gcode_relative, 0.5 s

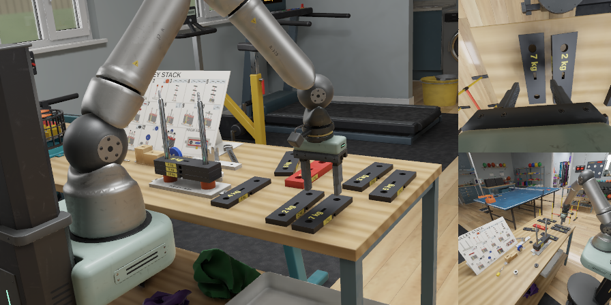R 468 -229 851, 7 0 -100, -2 100 0, 64. Base. Camera -554 -801 1294, 74 61 -28, 61 -79 -9

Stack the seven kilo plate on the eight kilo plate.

G91 G1 X-0.6 Y-0.6 Z-10.2
